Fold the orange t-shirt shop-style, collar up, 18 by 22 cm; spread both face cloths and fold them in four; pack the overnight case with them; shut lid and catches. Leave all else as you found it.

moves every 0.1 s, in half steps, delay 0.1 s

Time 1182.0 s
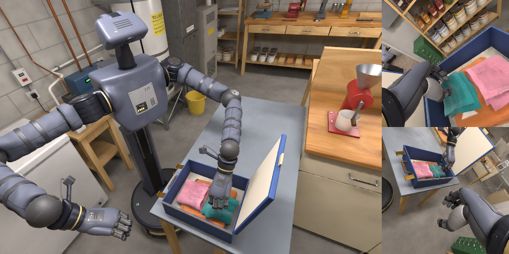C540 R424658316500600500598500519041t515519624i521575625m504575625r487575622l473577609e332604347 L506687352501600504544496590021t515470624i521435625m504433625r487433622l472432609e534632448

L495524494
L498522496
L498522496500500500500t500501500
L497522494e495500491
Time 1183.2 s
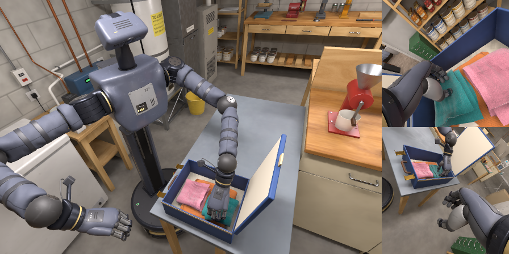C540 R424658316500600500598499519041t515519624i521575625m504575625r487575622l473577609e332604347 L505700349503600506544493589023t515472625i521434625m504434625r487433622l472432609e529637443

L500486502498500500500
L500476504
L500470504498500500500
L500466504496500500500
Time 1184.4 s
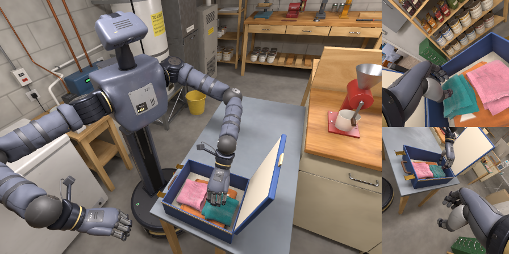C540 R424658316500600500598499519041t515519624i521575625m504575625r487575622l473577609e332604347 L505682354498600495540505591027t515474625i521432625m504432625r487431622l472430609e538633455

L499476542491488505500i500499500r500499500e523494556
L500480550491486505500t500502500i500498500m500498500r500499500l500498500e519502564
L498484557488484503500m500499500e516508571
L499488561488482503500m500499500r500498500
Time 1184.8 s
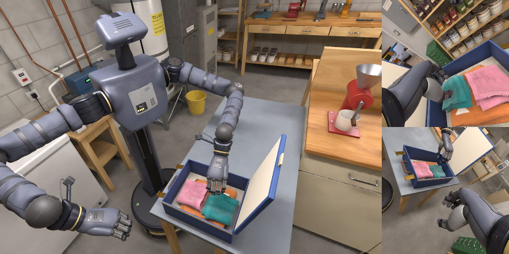C540 R424658316500600500598499519041t515519624i521575625m504575625r487575622l473577609e332604347 L504677363496599487533514594031t515476625i521430625m504430625r487430622l472428609e542632467

L497490563490482503500t500501500m500499500
L499488563490484503500t500502500i500499500m500498500l500499500
L499488561488484503500m500499500
L498490557490484503500
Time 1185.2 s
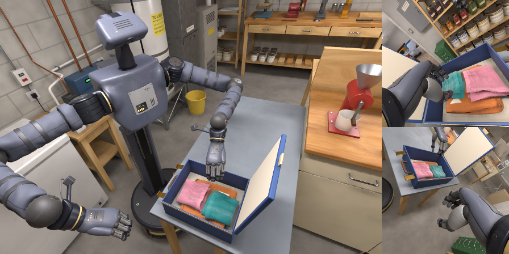C540 R424658316500600500598499519041t515519624i521575625m504575625r487575622l473577609e332604347 L504674377496597477518524595034t515478625i521429625m504428625r487428622l472426609e544635487

L498496536494490503500
L499498512
hold
hold
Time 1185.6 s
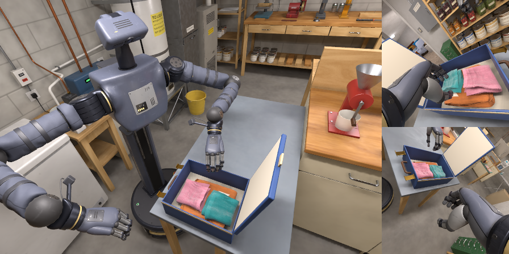C540 R424657316500600500598499519041t515519624i521575625m504575625r487575622l473577609e332604347 L504672384496596472512528595035t515479625i521428625m504428625r487428622l472426609e543636493

hold
hold
R500496502 L500496502
R500486500e500486500 L500486500e500484500
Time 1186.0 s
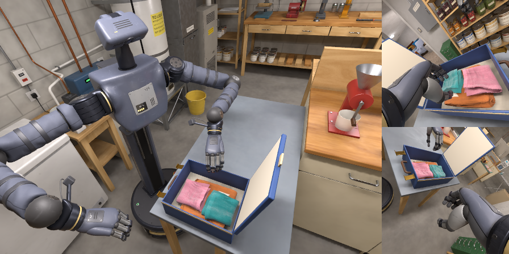C540 R424658316500600500598499519041t515519624i521575625m504575625r487575622l473577609e332604347 L504672383496596473512528595035t515479625i521428625m504428625r487428622l472426609e543636492

R500472500e500470500 L500472500e500468500
R500458500e500458500 L500458500e500458498
R500448500e500456500 L500450502e502454498
R500448502e500458500 L500448500e502454498
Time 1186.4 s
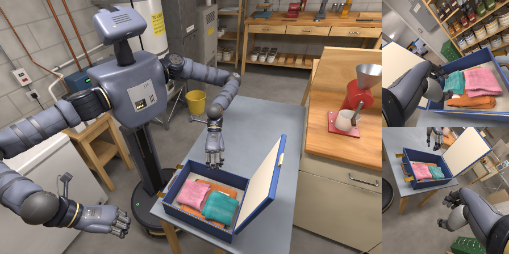C540 R424650316501600500598499519041t515519624i521575625m504575625r487575622l473577609e332596347 L504665383496596473512528595035t515479625i521428625m504428625r487428622l472426609e544627492

R500452500e500458500 L500454500e502456498
R500462500e500460500 L500460500e500460500
R500462500e500462500 L500464500e500462500
R498464502e500462500 L500464500e500464500
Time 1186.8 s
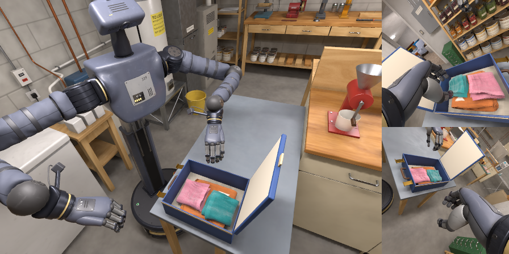C540 R424641316501600500598499519041t515519624i521575625m504575625r487575622l473577609e332590347 L504656383496596473512528595035t515479625i521428625m504428625r487428622l472426609e544620492

R500462500e500464500 L500462500e500464500
R500462500e500464500 L498462500e500464500
R500466500e500462500 L498464500e498464500
R500466500e500460500 L500466500e498462502
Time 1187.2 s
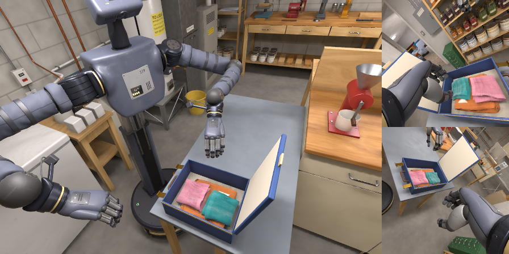C540 R424633316500600500598500519041t515519624i521575625m504575625r487575622l473577609e332582347 L504648383496596473512528595035t515479625i521428625m504428625r487428622l472426609e544612492

R500472500e502458500 L502472500e498462502
R500482500e500472500 L500484502e498476502
hold
hold
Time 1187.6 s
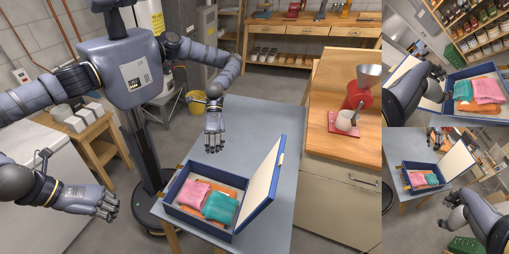C540 R424628316501600500598499519041t515519624i521575625m504575625r487575622l473577609e332574347 L504643383496596473512528595035t515479625i521428625m504428625r487428622l472426609e543605492

hold
hold
L500498500
B495500506
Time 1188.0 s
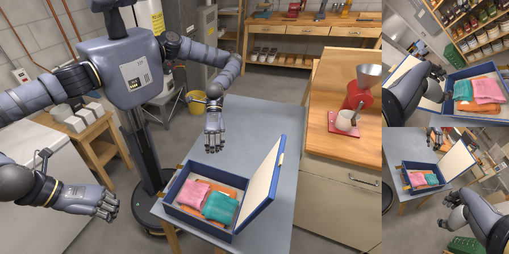C540 R424628316500600500598499519041t515519624i521575625m504575625r487575622l473577609e332574347 L504643383496596473512528595035t515479625i521428625m504428625r487428622l472426609e543605492

B483500520
R500498504 B467499539
L495494511 B455498553
L494492517 B449497559
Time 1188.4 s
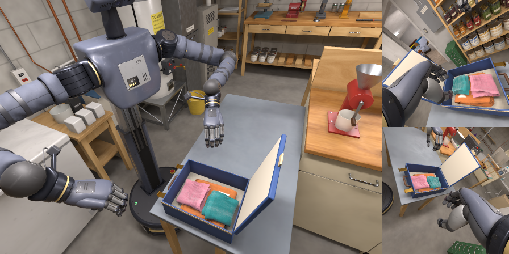C540 R429629322500600501596500526041t515519624i521575625m504575625r487575622l473577609e334574347 L503643396498596473505527596035t515479625i521428625m504428625r487428622l472426609e537605504

R495494511 B451497556
B460498546
B474499528
R506508485 L506506485
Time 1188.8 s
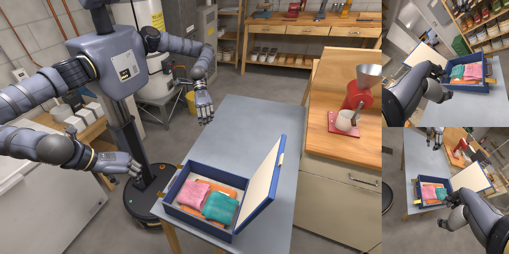C540 R435627342501600500591500541041t515519624i521575625m504575625r487575622l473577609e339574349 L496642426503596472490528595035t515479625i521428625m504428625r487428622l472426609e513605538

R505506487 L507506487
hold
hold
hold
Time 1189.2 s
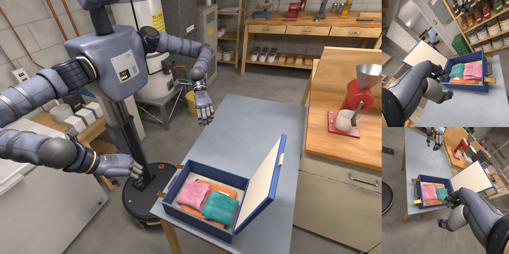C540 R436628340500600501591500541041t515519624i521575625m504575625r487575622l473577609e339574350 L497643425502596473489527596035t515479625i521428625m504428625r487428622l472426609e510605541

hold
hold
hold
hold
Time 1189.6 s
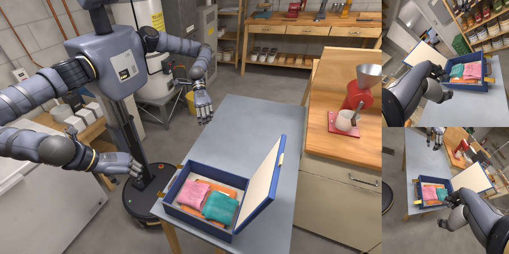C540 R435628341500600500591499542041t515519624i521575625m504575625r487575622l473577609e339574350 L496642426503596472489528595035t515479625i521428625m504428625r487428622l472426609e510605541

hold
R529482503500508498500t500499500i500501500r500501500
R559468503502516496500m500501500l500501500
R575462502501518494500
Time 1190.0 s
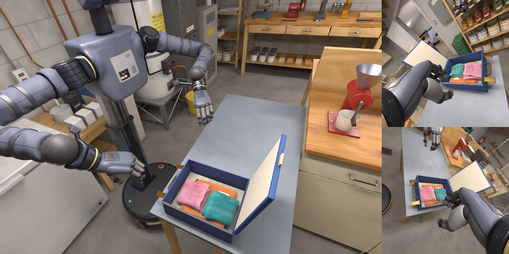C540 R439625341502600501592498538041t514519624i521575625m504575625r487576622l473577609e340574349 L496642426503596472489528595035t515479625i521428625m504428625r487428622l472426609e510605541

R575464502501518494500t501499500i500501500r500501500l500501500
R573462502499518494500l500501500
R571462502499518494500t500498500m500501500l500501500
R571462502501520494500t500499500
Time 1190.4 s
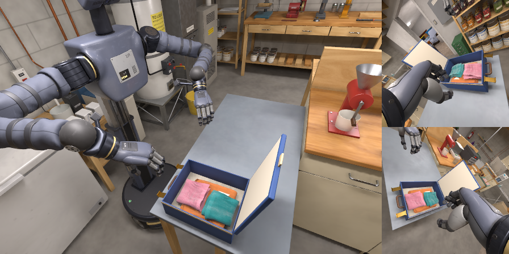C540 R455618342505600501597495525043t515518624i521576625m504576625r487577622l472579609e350570345 L497643426503596473489528596035t515479625i521428625m504428625r487428622l472426609e510605541

R571462502502520496500t500499500i500501500r500501500l500501500e555472490
R573464502500518496500t500499500e557472491
R573464502499518494500m500501500r500501500l500501500e556470496
R575468502501518494500
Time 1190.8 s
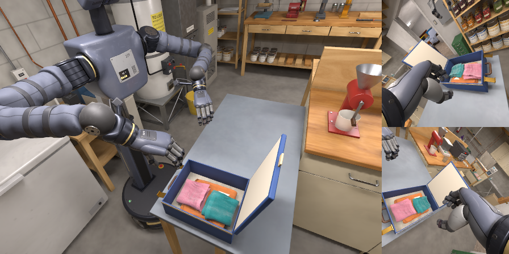C540 R471610342509600501599491511045t515517624i522577625m504577625r487577622l472580609e362565343 L497643426503596472489528595035t515479625i521428625m504428625r487428622l472426609e510605541

R575470502501518494500t500498500i499502500m500502500r500502500l500501500
R577474501499518494500l500501500
R577480501497520494500t500498500i500502500l500502500
R581484501497520494500
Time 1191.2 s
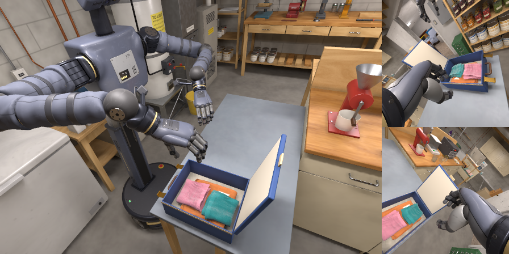C540 R487603342513599500599487498049t515515624i521578625m504579625r487579622l472581609e376559343 L497643426503596472489528595035t515479625i521428625m504428625r487428622l472426609e510606541

R583488501499520494500t500498500i500502500m500501500r500502500l500502500
R585490500499520492500t500499500e574480516
R583488501497520492500t500498500i500502500m500502500l500502500e575480520
R583488501497518494500e577482525
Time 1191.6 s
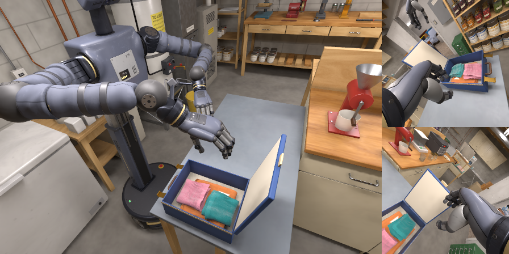C540 R506601342517599497597483483052t515514624i521580625m504580625r487581622l472583609e392555345 L497643426503596472489528595035t515479625i521428625m504428625r487428622l472426609e510606541

R583490501497518494500t500498500i500501500m501502500r500502500
R583490501497520494500i500501500l500501500
R581492501497520494500t500498500i500502500m500502500l500501500
R578498497497520494500
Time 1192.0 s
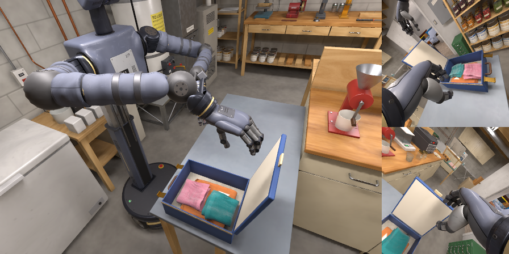C540 R524599342520598493593479470055t515512624i521582625m504582625r487583622l472585609e409553351 L497643426503596472489528596035t515479625i521428625m504428625r487428622l472426609e510605541

R574504494497518494500r500501500l500501500
R568512492499514494500i500501500m500501500
R561520489500508496500t500499500i500501500m500501500r500502500l500502500
R553528486498506498500i500501500m500501500
